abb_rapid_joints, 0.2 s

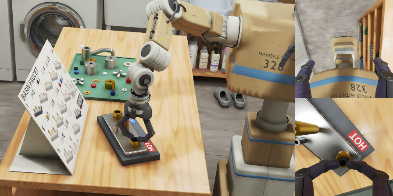R joints -50 137 17 76 -52 36 47, 419 -522 921, 0 0 -100, 33 94 0, 12, tips 0 -16 130, 0 12 131. L joints 165 -12 -119 81 -41 77 -69, 284 -8 1186, 0 0 -100, 0 -100 0, 126, tips 0 75 146, 0 -74 147. Torso joints 468. Base. Camera 1736 -447 1810, -87 -3 -48, -8 99 8
T_ROB_R: MoveAbsJ [-49.5,137.3,16.8,76.3,-51.9,36.3,47.4], vmax, fine, tool0;
T_ROB_R: g_MoveTo 12.1;
T_ROB_R: Set_thumb [0.0,-16.2,129.8];
T_ROB_R: Set_index [0.0,12.5,130.7];
T_ROB_L: MoveAbsJ [165.1,-12.2,-119.4,81.3,-41.0,76.8,-69.3], vmax, fine, tool0;
T_ROB_L: g_MoveTo 126.1;
T_ROB_L: Set_thumb [0.0,74.6,146.0];
T_ROB_L: Set_index [0.0,-74.0,146.5];
Set_torso [468.3];
Set_base [0.0,0.0,0.0];

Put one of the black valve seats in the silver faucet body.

T_ROB_R: MoveAbsJ [-49.1,137.1,16.8,77.1,-51.6,35.6,46.9], vmax, fine, tool0;
T_ROB_R: g_MoveTo 0.0;
T_ROB_R: Set_thumb [0.0,-17.2,129.8];
T_ROB_R: Set_index [0.0,11.5,130.7];
